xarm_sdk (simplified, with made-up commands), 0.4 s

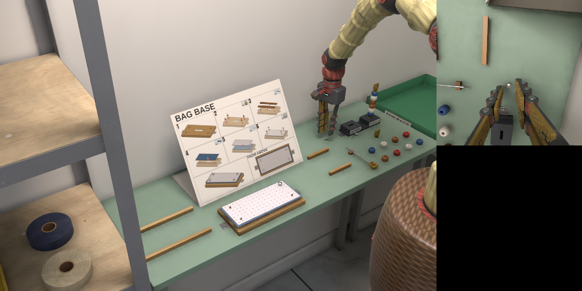R 518 -439 52, 0 0 -100, 95 -30 0, 24. Base. Camera 42 965 975, 47 -68 -57, -84 -54 -4
arm.set_servo_cartesian([518.3, -438.7, 51.5, -179.7, -0.2, 72.4])
arm.set_gripper_position(154)
base.move(0.0, 0.0, 0.0)

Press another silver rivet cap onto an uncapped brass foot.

arm.set_servo_cartesian([517.2, -439.5, 27.8, -179.7, -0.2, 72.4])
arm.set_gripper_position(134)
base.move(0.1, -0.1, 0.0)
